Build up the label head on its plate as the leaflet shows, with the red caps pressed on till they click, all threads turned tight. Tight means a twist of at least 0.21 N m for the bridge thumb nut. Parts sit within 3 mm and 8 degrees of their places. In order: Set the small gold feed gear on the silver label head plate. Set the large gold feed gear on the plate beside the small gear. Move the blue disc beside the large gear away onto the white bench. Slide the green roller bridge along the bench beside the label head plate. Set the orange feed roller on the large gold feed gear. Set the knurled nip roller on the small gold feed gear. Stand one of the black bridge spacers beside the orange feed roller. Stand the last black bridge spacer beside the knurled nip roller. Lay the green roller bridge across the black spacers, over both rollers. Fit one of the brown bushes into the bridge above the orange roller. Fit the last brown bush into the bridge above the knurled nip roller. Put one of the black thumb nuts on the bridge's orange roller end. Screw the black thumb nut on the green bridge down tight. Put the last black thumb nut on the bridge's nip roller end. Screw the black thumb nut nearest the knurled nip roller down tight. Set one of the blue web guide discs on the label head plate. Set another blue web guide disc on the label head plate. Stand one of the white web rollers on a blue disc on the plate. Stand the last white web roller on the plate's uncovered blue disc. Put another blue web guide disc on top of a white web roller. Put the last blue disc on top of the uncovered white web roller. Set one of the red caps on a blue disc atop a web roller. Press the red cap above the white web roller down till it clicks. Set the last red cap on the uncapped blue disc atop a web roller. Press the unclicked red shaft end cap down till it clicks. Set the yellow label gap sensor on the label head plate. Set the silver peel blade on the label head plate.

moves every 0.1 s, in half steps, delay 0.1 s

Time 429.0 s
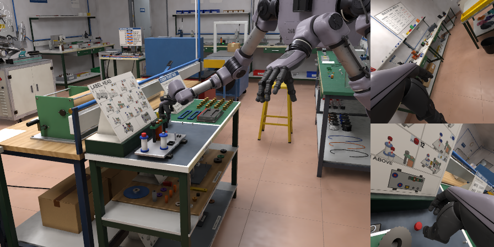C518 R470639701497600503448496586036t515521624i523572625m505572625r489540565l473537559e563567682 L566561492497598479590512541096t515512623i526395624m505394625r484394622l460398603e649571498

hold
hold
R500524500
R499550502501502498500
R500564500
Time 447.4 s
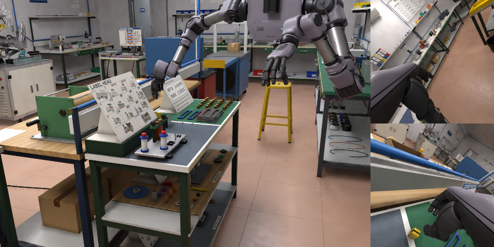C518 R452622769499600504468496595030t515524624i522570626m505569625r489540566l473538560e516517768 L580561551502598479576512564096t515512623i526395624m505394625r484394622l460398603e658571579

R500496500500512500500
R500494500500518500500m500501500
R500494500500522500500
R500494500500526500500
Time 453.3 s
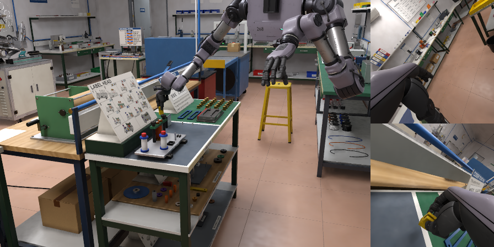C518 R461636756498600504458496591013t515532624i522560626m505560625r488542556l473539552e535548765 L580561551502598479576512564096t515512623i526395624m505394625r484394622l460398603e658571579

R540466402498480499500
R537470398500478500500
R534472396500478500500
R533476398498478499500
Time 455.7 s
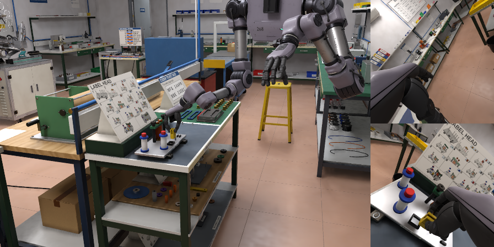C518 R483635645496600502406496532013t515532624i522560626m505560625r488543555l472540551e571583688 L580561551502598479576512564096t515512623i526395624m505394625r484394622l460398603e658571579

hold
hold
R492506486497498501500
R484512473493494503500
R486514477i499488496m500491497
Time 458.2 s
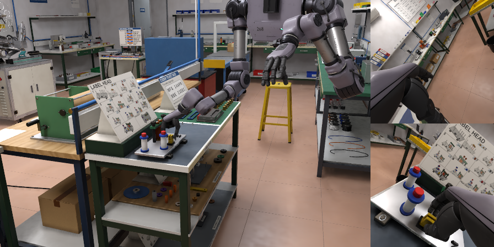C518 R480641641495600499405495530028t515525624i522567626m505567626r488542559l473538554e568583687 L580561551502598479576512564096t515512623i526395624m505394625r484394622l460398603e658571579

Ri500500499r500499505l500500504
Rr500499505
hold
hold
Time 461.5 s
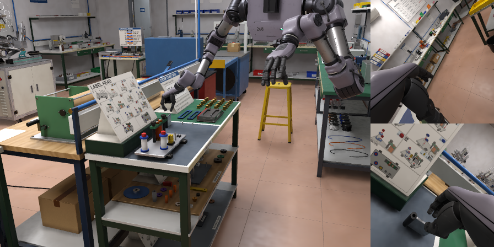C518 R473634737494600502405494532020t515530625i522564626m505564625r489540566l473538560e546539775 L580561551502598479576512564096t515512623i526395624m505394625r484394622l460398603e658571579

R497536505
R499548502
R503546499
R503536499
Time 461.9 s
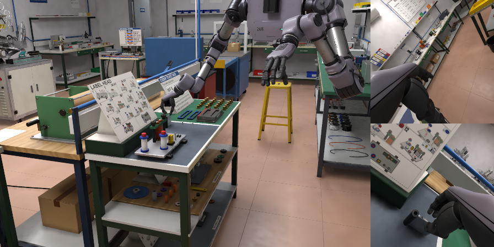C518 R472640738494600502406494533020t515530625i522564626m505564625r489540566l473538560e551547771 L580561551502598479576512564096t515512623i526395624m505394625r484394622l460398603e658571579

R500520500
hold
hold
Rt500502500i500497500m500498500
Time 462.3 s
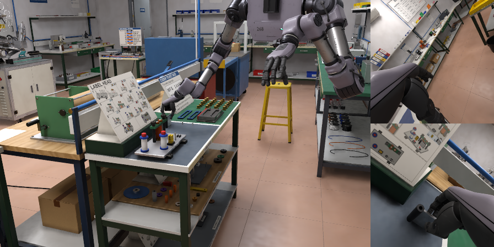C518 R472646737494600502406494533020t515530625i522564626m505564625r489540566l473538560e554552767 L580561551502598479576512564096t515512623i526395624m505394625r484394622l460398603e658571579

Rt500506500i499493500m500495500
Rm500495500
Rt500505500i499493500m500495500
Rt500505500i499493500m500495500
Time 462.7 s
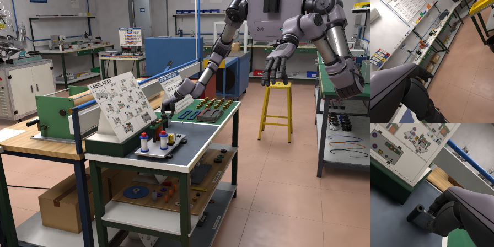C518 R472646738494600502406494533013t515533625i522559626m505561626r489540566l473538560e554552767 L580561551502598479576512564096t515512623i526395624m505394625r484394622l460398603e658571579

Rt500505500i499494499m500495500
Rt500501500i500497499m500494500
Rt500502499i500496498m500497499
R500500500t501511497i499492498m500497498r500500499l500500499
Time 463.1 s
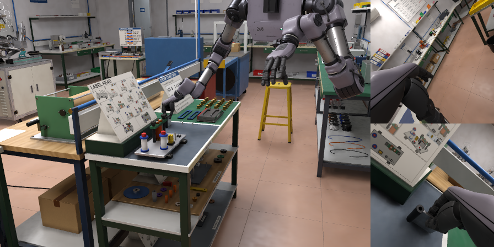C518 R472645738494600502406494533004t515536625i521554626m505555626r489540566l473538560e553552767 L580561551502598479576512564096t515512623i526395624m505394625r484394622l460398603e658571579

Rt502520493i499489496m500495496r500500497l500500497
Rt503525490i499486495m500492495
Ri499485494m500491495r500500497
Rr500500497l500500498
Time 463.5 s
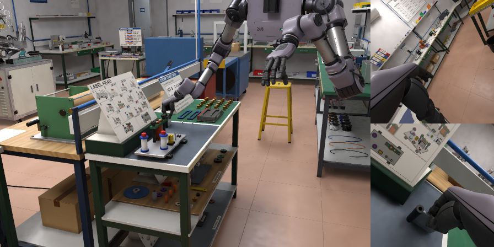C518 R472645738494600502406494533001t515538625i521553626m505554625r489540564l473538557e553552767 L580561551502598479576512564096t515512623i526395624m505394625r484394622l460398603e658571579

Ri499484494l500500498
Rr500500497l500500498
R500496500r500500497l500500498
R500482500
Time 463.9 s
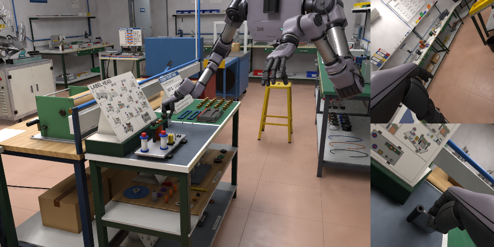C518 R472645738494600502406494533000t515538625i521553626m505554625r489540561l473538555e553552767 L580561551502598479576512564096t515512623i526395624m505394625r484394622l460398603e658571579

R500464496i499485494r500501497l500501498
R505444477
R513434452
R520442426r500501499l500501498
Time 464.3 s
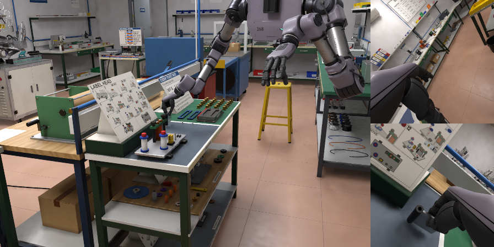C518 R472639736494600502406494533000t515538625i521553626m505554625r488541557l473539553e550547771 L580561551502598479576512564096t515512623i526395624m505394625r484394622l460398603e658571579

R523454410
R525466400498500499500
R525474400
R526478401
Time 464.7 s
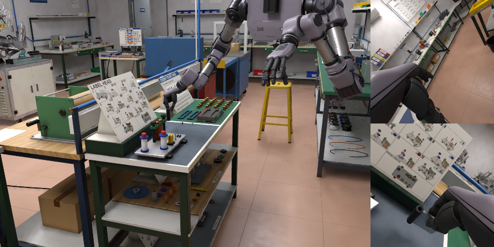C518 R477628718494600502406494533000t515538625i521553626m505554625r488542556l472540551e554553767 L580561551502598479576512564096t515512623i526395624m505394625r484394622l460398603e658571579

R527482399
R527486396
R527488396
R527490396
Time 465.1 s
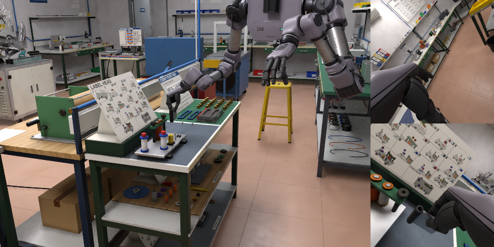C518 R482624697494600502406494533000t515538625i521553626m505554625r488542556l472540551e567572746 L580561551503598479576512564096t515512623i526395624m505394625r484394622l460398603e657571579

R525494403
R523498410
R519502424
R512504451
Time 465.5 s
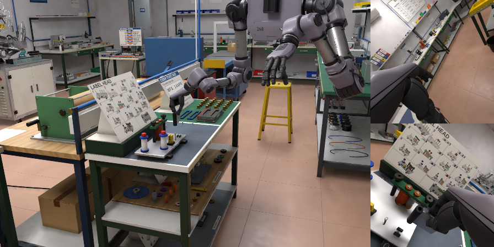C518 R488623676495600502406494533000t515538625i521553626m505554625r488542556l472540551e578582718 L580561551503598479576512564096t515512623i526395624m505394625r484394622l460398603e657571579

R507504469
R505504484
R503502492
hold
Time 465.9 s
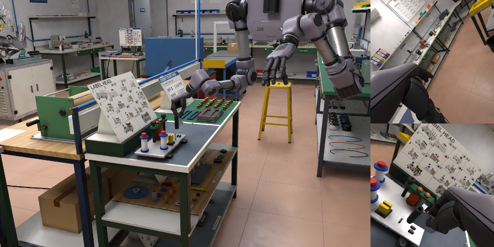C518 R490624668495600502406494533000t515538625i521553626m505554625r488542556l472540551e581583708 L580561551503598479576512564096t515512623i526395624m505394625r484394622l460398603e658571579

hold
hold
R491510488494500501500
R486518477492502505500
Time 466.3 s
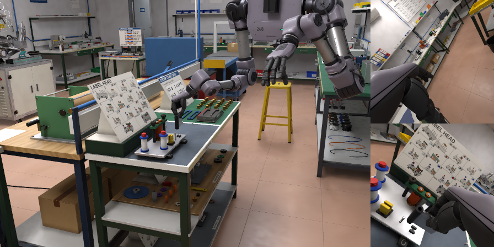C518 R490624668494600502406494533000t515538625i521553626m505554625r488542556l472540551e581583708 L580561551502598479576512564096t515512623i526395624m505394625r484394622l460398603e658571579

R489518479492502505500
R498514492
R500512500
R499508502
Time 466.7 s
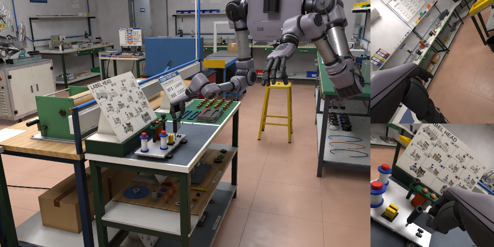C518 R488628664492600497406494534000t515538625i521553626m505554625r488542556l472540551e580583707 L580561551502598479576512564096t515512623i526395624m505394625r484394622l460398603e658571579

R500508500
R502508501
R500504500
Rt505523491m500492497r500501500l500501500
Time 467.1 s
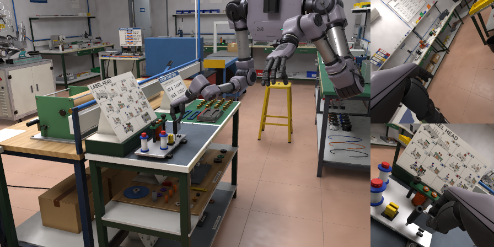C518 R488629664492600497406494534000t515538625i521553626m505554625r488542556l472540551e580583707 L580561551502598479576512564096t515512623i526395624m505394625r484394622l460398603e658571579

hold
hold
R500510500
R500522500502502501500
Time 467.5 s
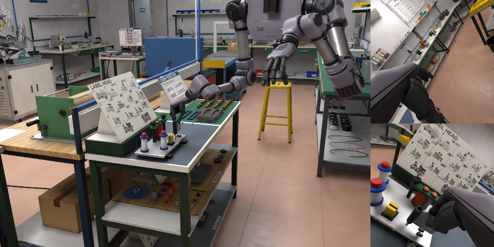C518 R488630664492600497406493534001t515538625i521553626m505554625r488543556l472540551e580583707 L580561551502598479576512564096t515512623i526395624m505394625r484394622l460398603e658571579

R500530500
R501532498
R500528500
R500522500t503518493i499488496m500494497
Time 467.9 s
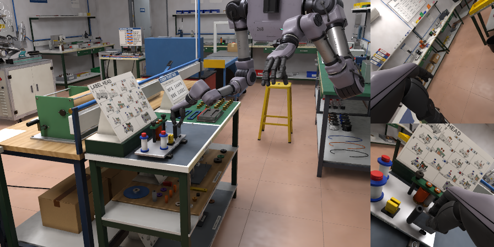C518 R488636665492600499407493535001t515538625i521553626m505554625r488543556l472541551e580583707 L580561551502598479576512564096t515512623i526395624m505394625r484394622l460398603e658571579

R500512500t501506498i500496499m500498499
Rt500499500i500501500m500501500
R500502500
Ri500502500m500501500
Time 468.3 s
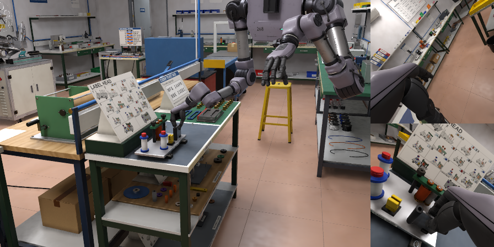C518 R488638665492600498407493535003t515536625i521553626m505554625r488543556l472541551e579583707 L580561551502598479576512564096t515512623i526395624m505394625r484394622l460398603e658571579

Rt500500499i500505501m500501500
Rt500498500i500505500m500503500
Rt500495499i501511500m500507500r500499503l500499502
Ri501514499m500505500r500499505l501498505
Rt500498500i501508497r500499505l501498506
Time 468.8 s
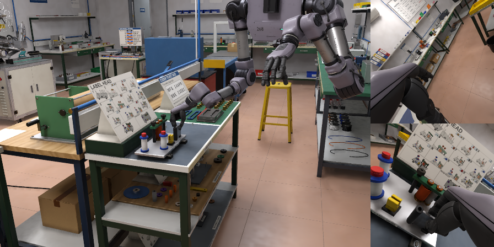C518 R488638665492600498407493535009t515533625i521556627m505558625r488543557l472540551e579583707 L580561551502598479576512564096t515512623i526395624m505394625r484394622l460398603e658571579

Rt500501500i500501499r500499505l500498505
Rr500499504l500499504
Rt500502500r500498504
Ri500498500
